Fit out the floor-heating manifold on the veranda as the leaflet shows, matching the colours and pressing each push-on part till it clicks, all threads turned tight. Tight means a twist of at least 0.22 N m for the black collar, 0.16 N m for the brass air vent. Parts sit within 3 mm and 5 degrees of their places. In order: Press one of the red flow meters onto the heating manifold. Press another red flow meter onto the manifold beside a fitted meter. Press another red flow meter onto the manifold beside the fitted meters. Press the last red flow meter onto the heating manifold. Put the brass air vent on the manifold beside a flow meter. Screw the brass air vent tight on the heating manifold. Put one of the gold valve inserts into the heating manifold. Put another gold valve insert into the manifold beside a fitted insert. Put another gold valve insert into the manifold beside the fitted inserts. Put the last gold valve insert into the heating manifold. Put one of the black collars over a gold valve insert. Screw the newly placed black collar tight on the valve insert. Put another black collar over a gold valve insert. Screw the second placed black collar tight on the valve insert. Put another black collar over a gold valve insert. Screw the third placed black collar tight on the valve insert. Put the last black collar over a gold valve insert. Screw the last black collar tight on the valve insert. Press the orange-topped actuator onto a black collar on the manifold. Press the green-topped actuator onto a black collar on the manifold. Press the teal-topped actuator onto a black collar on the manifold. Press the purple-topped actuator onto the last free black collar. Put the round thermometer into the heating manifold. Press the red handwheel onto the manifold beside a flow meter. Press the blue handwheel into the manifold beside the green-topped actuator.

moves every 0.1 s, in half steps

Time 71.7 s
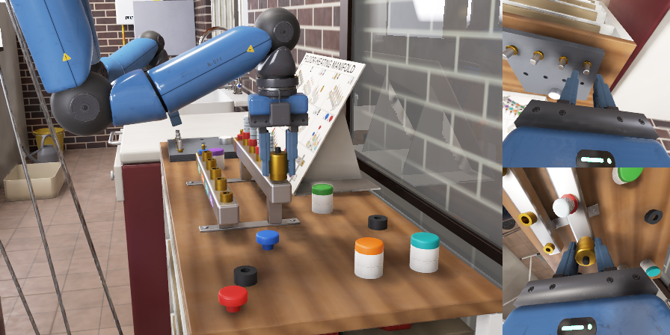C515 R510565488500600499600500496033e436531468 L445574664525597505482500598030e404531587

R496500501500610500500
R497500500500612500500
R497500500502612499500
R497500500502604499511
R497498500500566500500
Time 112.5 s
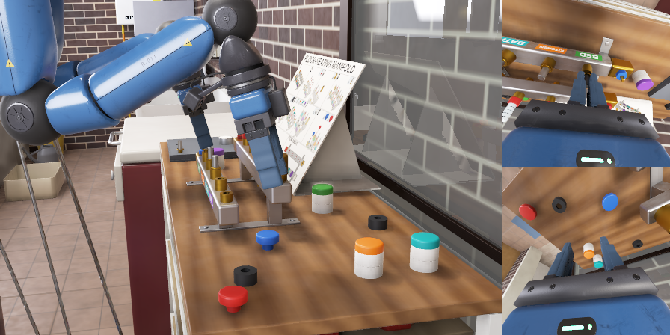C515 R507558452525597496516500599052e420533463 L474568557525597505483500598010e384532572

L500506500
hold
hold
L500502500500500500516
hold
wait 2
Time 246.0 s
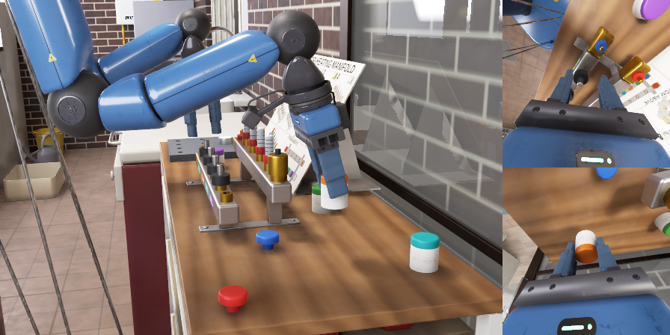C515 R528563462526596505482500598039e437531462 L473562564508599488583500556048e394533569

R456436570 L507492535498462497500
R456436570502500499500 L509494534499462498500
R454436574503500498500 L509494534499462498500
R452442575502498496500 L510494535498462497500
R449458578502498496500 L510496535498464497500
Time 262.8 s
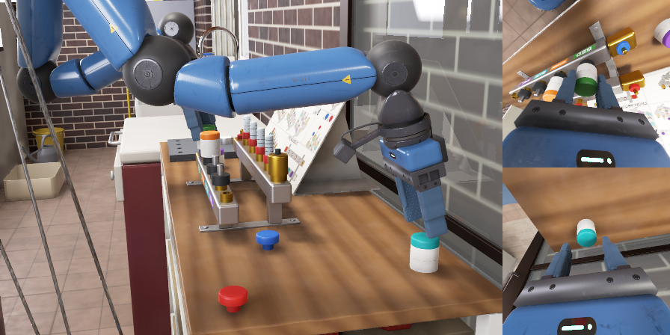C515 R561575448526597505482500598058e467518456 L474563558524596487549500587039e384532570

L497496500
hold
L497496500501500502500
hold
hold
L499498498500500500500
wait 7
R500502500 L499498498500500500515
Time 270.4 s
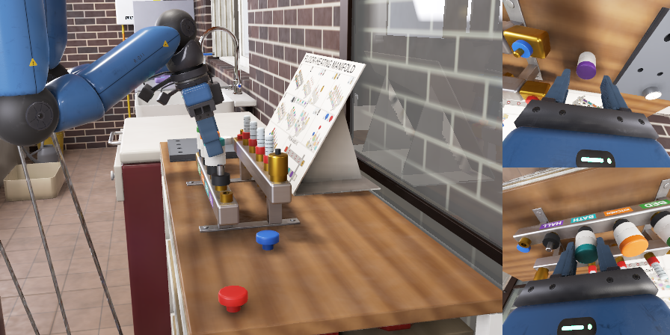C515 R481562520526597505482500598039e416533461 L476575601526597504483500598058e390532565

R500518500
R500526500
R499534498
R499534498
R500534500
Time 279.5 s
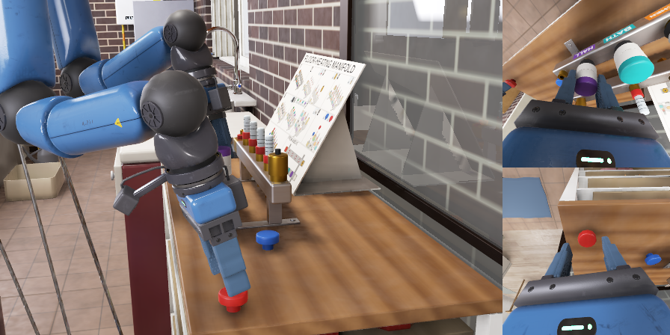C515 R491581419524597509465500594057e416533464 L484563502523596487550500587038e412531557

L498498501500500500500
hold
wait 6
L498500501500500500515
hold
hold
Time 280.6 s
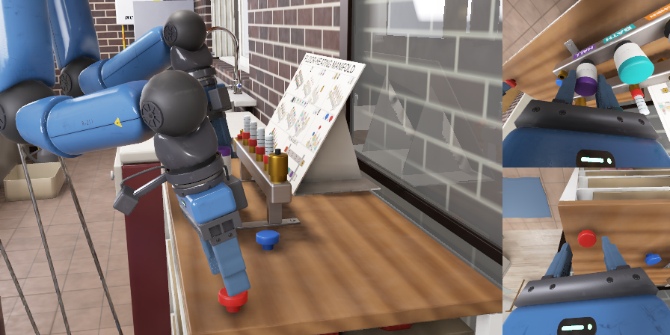C515 R491581419524597509465500594057e416533464 L484563502523596487550500587038e412531558

hold
hold
hold
hold
hold
L497474500
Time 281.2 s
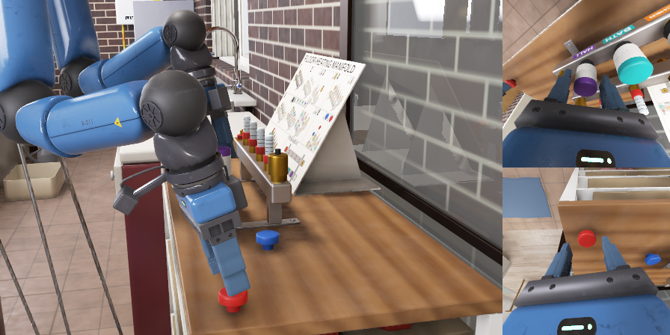C515 R491581419524597509465500594057e416533464 L484563502523596487550500587053e412531558

L494450502
L492442509501502502500
L490448520501504502500
L493464541500506500500
L499480564500506500500
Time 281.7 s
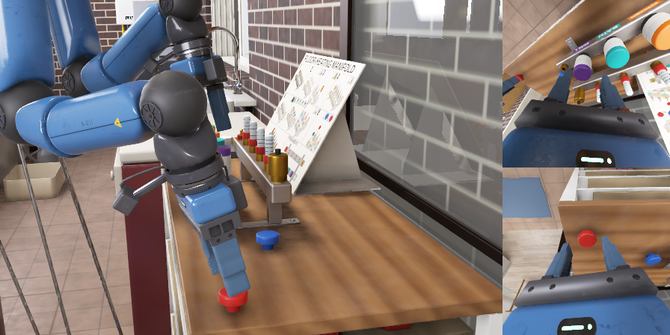C515 R491581418524597509465500594057e416533464 L482550507522597487552500585053e413531558

L503492586500508500500
L506500602500508500500
L504504606500510500500
L502504607499510498500
L499502607499510498500
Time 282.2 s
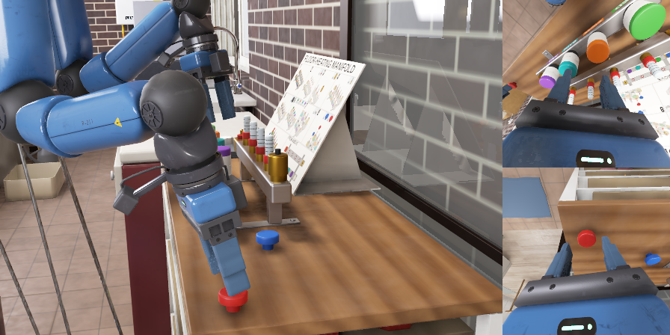C515 R491581419524597509465500594057e416533464 L483549534521596484559501581053e405532566

L498500608500508497503
L498502608500508497500
L498504608499508496500
L498512608500510497500
L498518608500510500500
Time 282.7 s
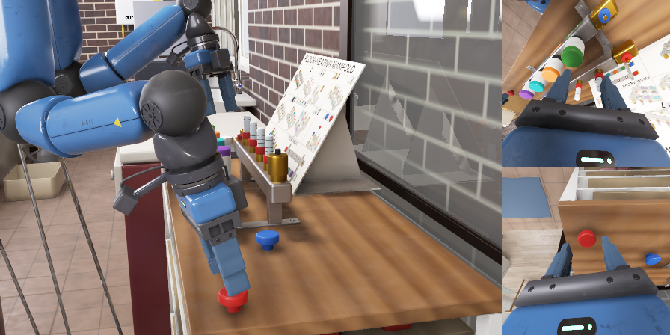C515 R491581419524597509465500594057e416533464 L483551564522595480566500575056e400533569

L498526605501510502500
L498534605503510500500
L498536605504512502500
L497534604504512502500
L495534605504512502500
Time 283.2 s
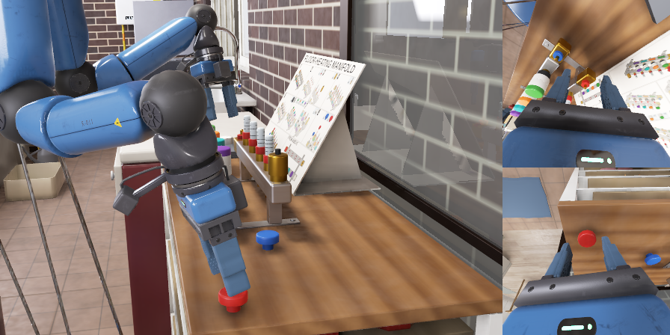C515 R491581419524597509465500594057e416533464 L482559592519596479574500567056e404532572

L497534606504510502500
L497532606504510502500
L497530606504512502500
L497528606503512500500
L498526608503510500500
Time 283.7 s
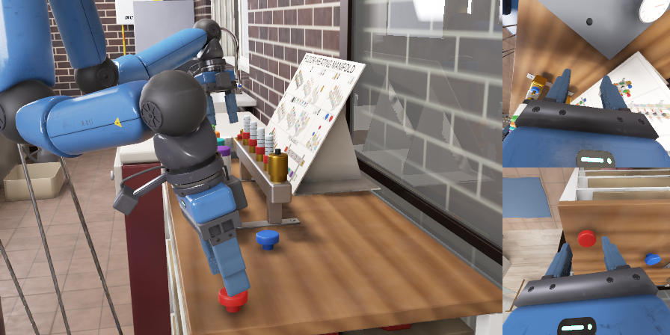C515 R491581419524597509465500594057e416533464 L481567621516596478581500559056e413530583

L498524608503510500500
L498522605501510502500
L498522595501510502500
L499520580502508499500
L499520554502504499500
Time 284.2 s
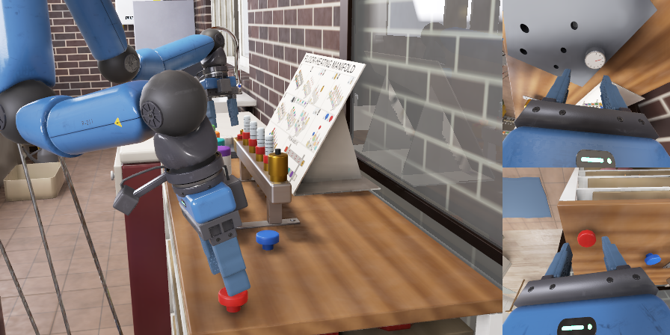C515 R491581419524597509465500594057e416533464 L480573645513596477586501552056e422524599

L499520528
L499516508
L501508502
hold
L500500500
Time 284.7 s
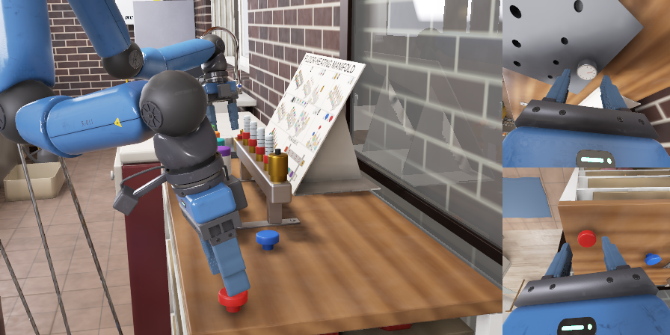C515 R491581419524597509465500594057e416533464 L480577651513597477586500551056e423523602

hold
hold
hold
L500514500500502500500
L500526500
L500526500
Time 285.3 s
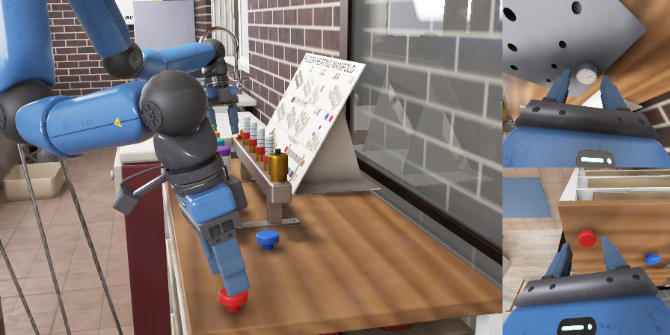C515 R491581419524597509465500594057e416533464 L480581651513596477587500550056e423523602

L500522500500500500460
L500518500500500500460
L500512500500500500460
hold
hold
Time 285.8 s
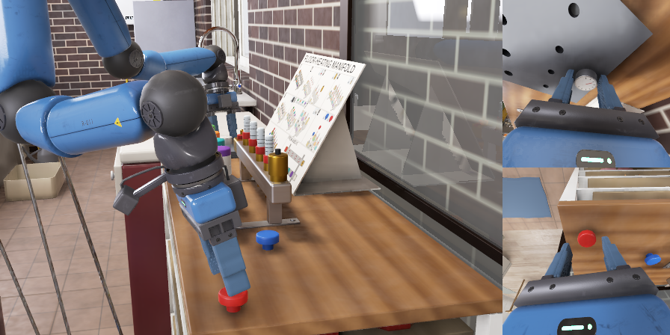C515 R491581419524597509465500594057e416533464 L480585651513596477587500550039e423523602

L500500500500500500460
L500500500500500500490
L500500500500500500490
L500500500500500500490
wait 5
L500480500
L499460498
L501456484
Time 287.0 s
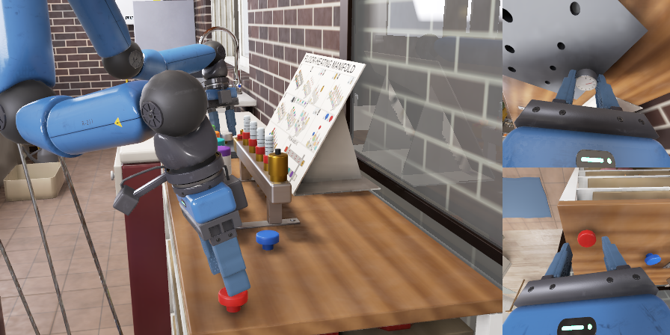C515 R491581419524597509465500594057e416533464 L480580651513597477587500550038e423523601

L501460466500498500500
L503464439499496498500
L505468412496496498500
L505470399496496498500
L506470397496496498500
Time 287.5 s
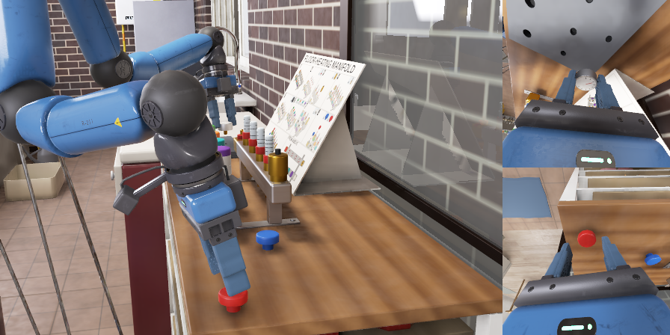C515 R491581419524597509465500594057e416533464 L481571633515596477585499553038e417528590

L506472394493496498500
L506472394
L505472395496498498500
L506472397495496496500
L507472395495496496500
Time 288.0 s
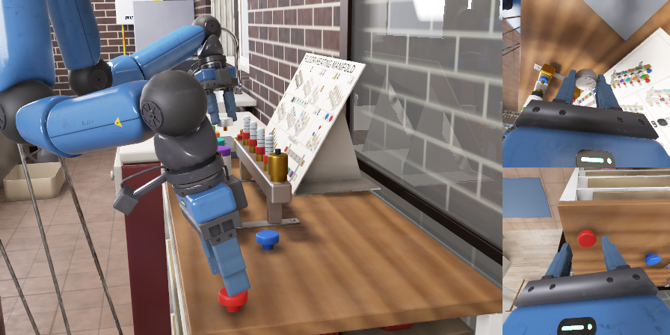C515 R491581419524597509465500594057e416533464 L482563604518595474583499556038e409532577

L506470394496496498500
L505470395496496498500
L506468397494498499500
L506466397496500498500
L504468398496500498500
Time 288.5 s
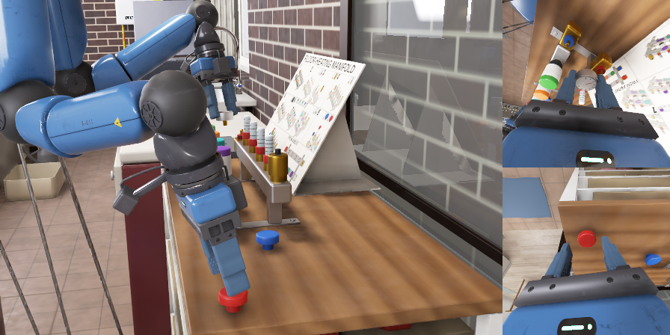C515 R491581419524597509465500594057e416533464 L483554575520594472582500558038e402533570

L505472395
L506476394498502501500
L509484394
L513490393501502502500
L518494392501504502500
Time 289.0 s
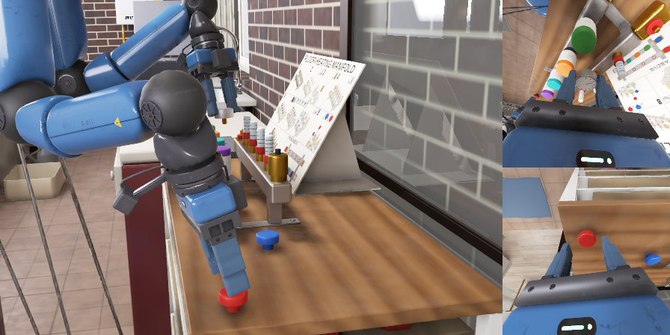C515 R491581419524597509465500594057e416533464 L485549547519594472582500557038e404532569

L519494391
L519494391500502500500
L518496392501502502500
L518496392501504502500
L521498393
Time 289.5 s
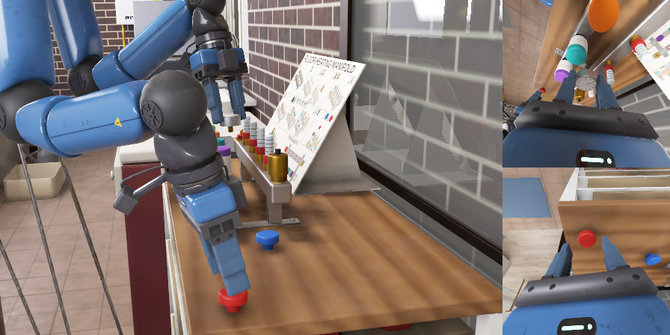C515 R491581419524597509465500594057e416533464 L489548517517595474584500555038e415531561

L517502395501502502500
L514508401503502500500
L504520411503504500500
L494534424504504502500
L485548438502502503500
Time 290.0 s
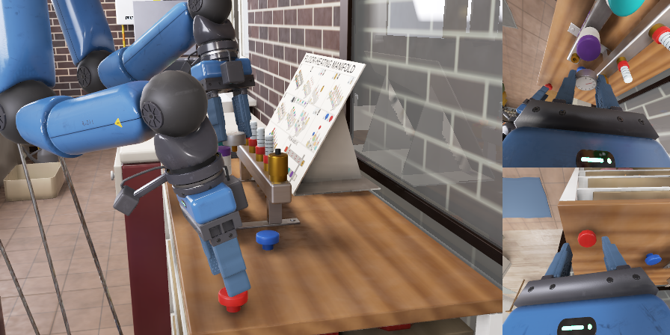C515 R491581419524597509465500594057e416533464 L491552492515596476585500553038e423527550

L480556455502502503500
L485550474
L491536489
L496522495500500500500
L499512498
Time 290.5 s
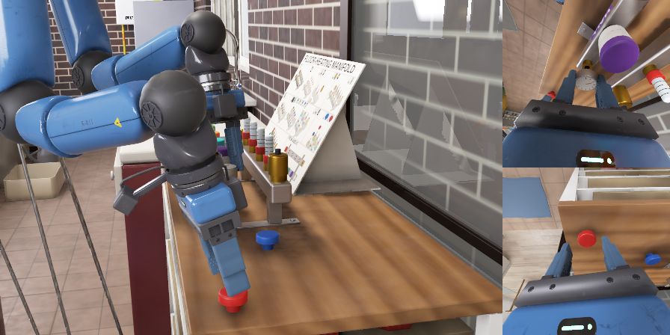C515 R491581419524597509465500594057e416533464 L487563485513596477585500552038e421527549

hold
hold
hold
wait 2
L500506503
L500514503
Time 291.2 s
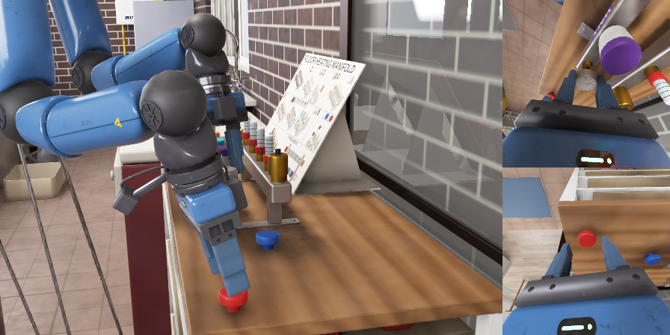C515 R491581419524597509465500594057e416533464 L488565485513597477585500552038e421527549

L500520503
L500518500
L500518500
L500518500
L500514500
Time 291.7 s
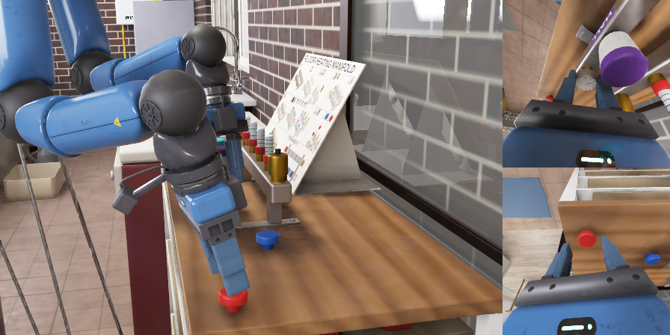C515 R491580419524597509465500594057e416533464 L488569485514596477585500552038e420528550

hold
hold
L500518500
L500522500
L500522500
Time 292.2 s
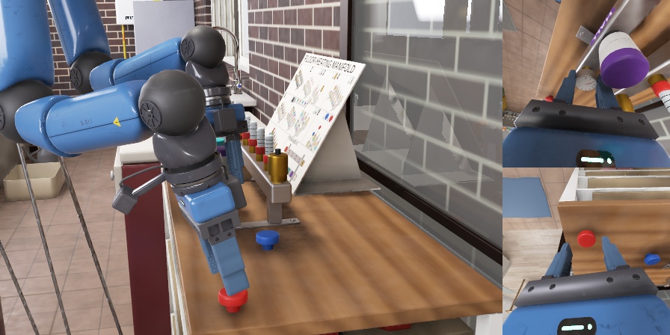C515 R491580419524597509465500594057e416533464 L488569485514596477585500552038e420528550

hold
hold
L500516500
hold
L500508500
L500504500
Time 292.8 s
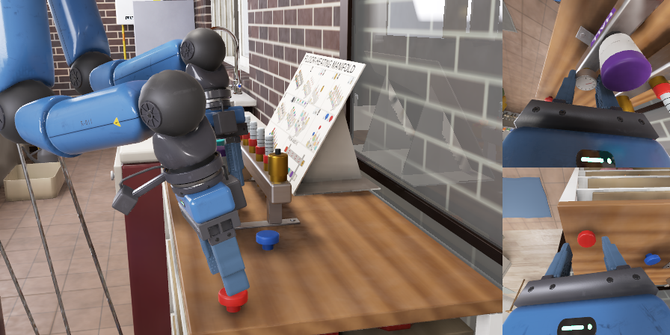C515 R491581419524597509465500594057e416533464 L488570485514596477585500552038e420528550

L500500500
L500496500
hold
hold
R502504503 L500496500500500500514
R504512505
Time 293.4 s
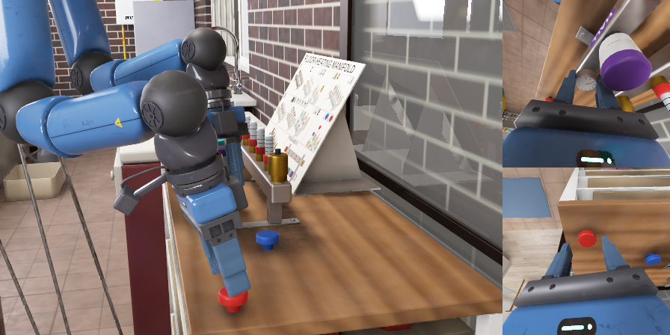C515 R492581419524597509465500594057e416533464 L488570485513597478585500552038e420528550

R502518503
R498522501
R500524500
R498526501500502500460
R500520500499500498460
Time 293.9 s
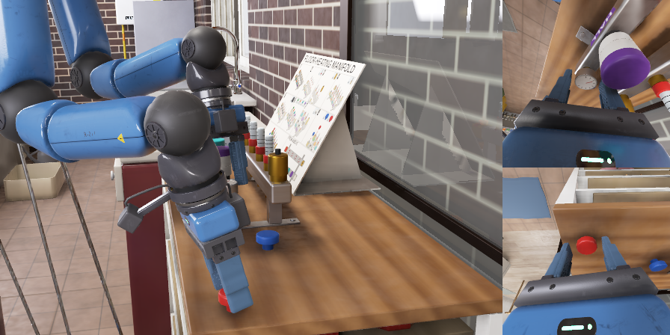C515 R492587419524597509466500594057e416533464 L488570485513597477585500552052e420528550

R500514500500500500460
R500506500
hold
R498500501500500500460
R500500500500500500490
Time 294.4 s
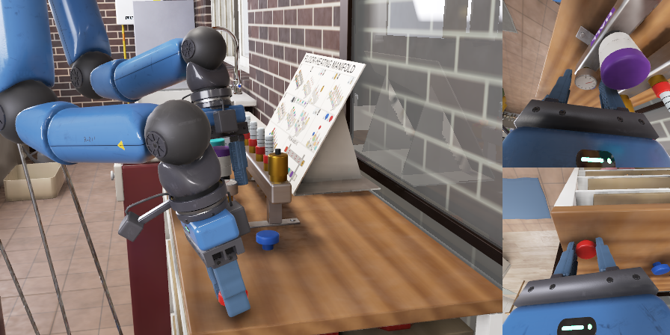C515 R492589419524597509466500594036e416533464 L488570485513597478585500552052e420528550

R500500500500500500490
R500500500500500500490
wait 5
R499482506 L501476504
R498464514 L502452509499498498500
R500456536 L507436525499492498500
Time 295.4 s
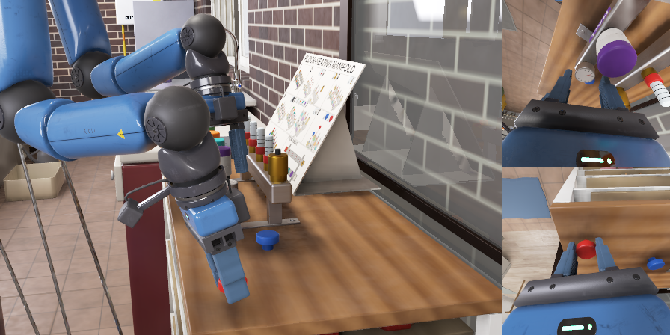C515 R492584421524597509466500594036e415533465 L488563487514596477585500553052e420528550

R502456562 L510430545500486500500
R503456582 L503438559500482500500
R501456593 L492456567500482500500
R499456597 L481474583500478500500
R499456597 L476486597500476500500
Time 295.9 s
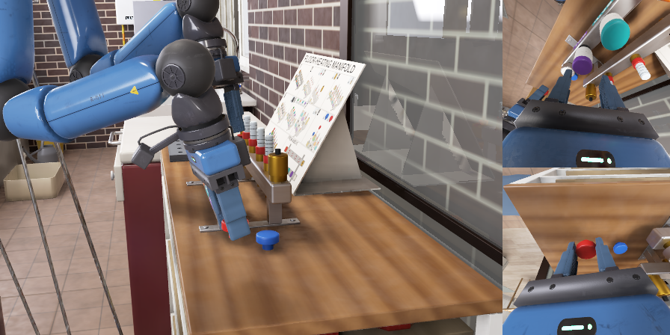C515 R492572445524597508466501594036e406532468 L486550506519596480573500568052e417529556

R499456597 L474494604501476502500
R499456597 L473498605501474502500
R501456596 L474502606501474502500
R502456597 L477504607503474500500
R502456597 L477504607503474500500
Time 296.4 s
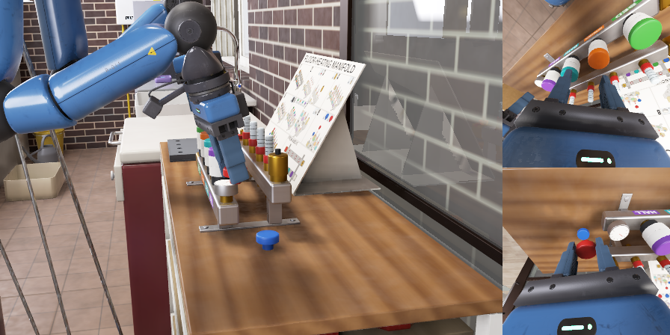C515 R492561469524597508466501594036e403532463 L480550532522596485557500582052e403533567

R502456597 L477502607501474502500
R502458597 L477502607501472502500
R503462599502500499500 L477504607502472499500
R503470602 L478506608502474499500
R500478604 L478508608501474502500
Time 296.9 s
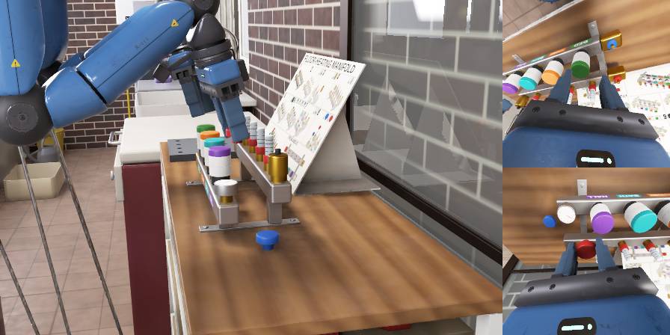C515 R493550498525597508466501594036e414533462 L473551564525596491532500595052e389532569

R501486606 L478512608501472502500
R501490606 L479514610503472500500
R501490606 L481514609503472500500
R501492606 L481514609500472500500
R499492607 L481516609500472500500
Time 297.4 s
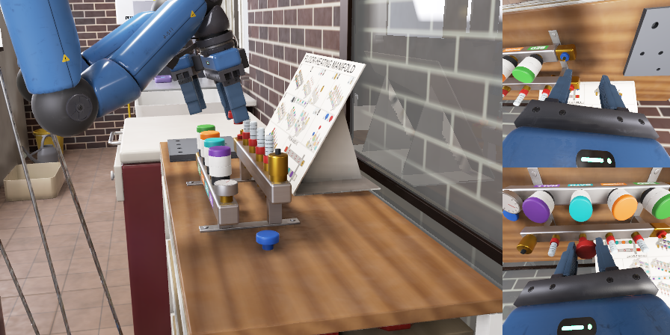C515 R493548527525597508466501594036e428532473 L467554594526597497507501600052e387532564

R499490607 L482516610503472500500
R498490605 L481514609503474500500
R498492605 L481514603501476502500
R495494605 L485512585501478502500
R496498602 L489508564503484500500
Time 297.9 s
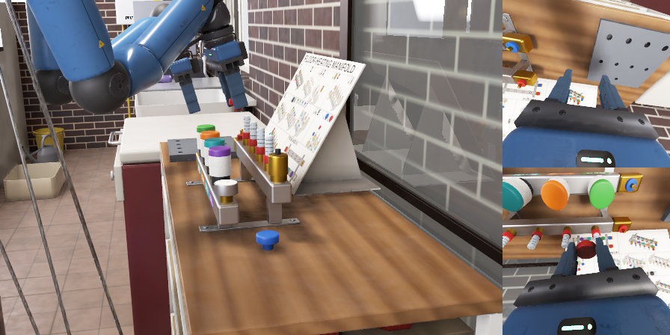C515 R492546556525597508466501594036e437526491 L462558619525597503484501599052e394533566

R499510600 L494504535502492499500
R500522594 L499500511
R503536579
R505544562
R508540539
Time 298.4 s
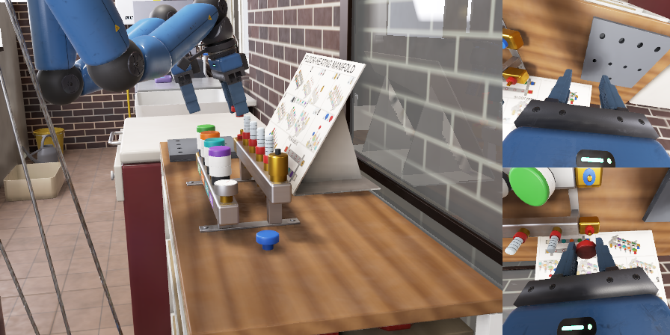C515 R492554578525597508466501594036e441519505 L462558622526597504482500598052e396533567

R505532519
R502522506
R500510500
R500504497
hold
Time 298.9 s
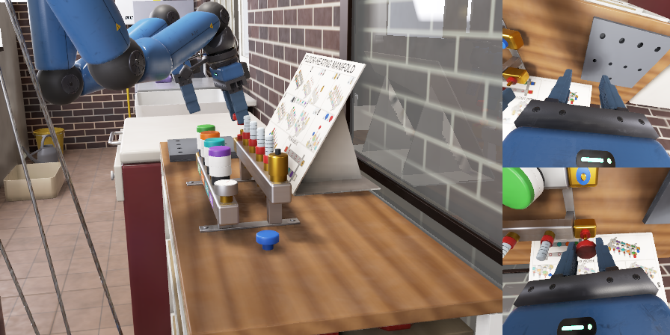C515 R493558580525597509466500594036e441518506 L462558622526597504482500598052e396533567

hold
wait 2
R500506500
R499514498
R499518498
R500518500
